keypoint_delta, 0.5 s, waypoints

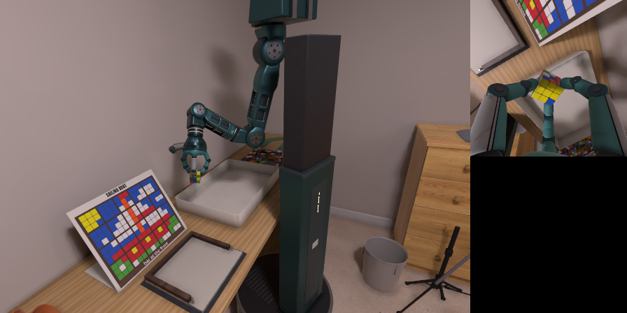R -192 411 871, -14 99 8, -5 -8 100, 44, tips 0 -29 152, 27 15 152, -27 15 152. Base. Camera 1443, -3 38 93, 100 7 0

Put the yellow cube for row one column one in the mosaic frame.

R417470297536502532579497495t500512496i484493494m516493494 B500500500
